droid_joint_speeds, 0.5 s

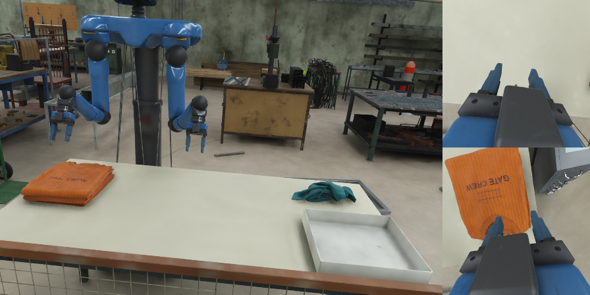R joints 10 -7 138 5 -103 -8, 435 -262 195, 47 0 -88, 0 -100 0, 60. L joints 34 -2 132 16 -106 -26, 427 378 192, 47 0 -88, 0 -100 0, 59. Torso joints 713. Base. Camera 1843 570 736, -94 -5 -35, -7 100 6

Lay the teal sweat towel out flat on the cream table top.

[0.00, 0.00, 0.00, 0.00, 0.00, 0.00, 0.36, 0.00, 0.00, 0.00, 0.00, 0.00, 0.00, 0.37, 0.000, 0.002, 0.155, 0.000]
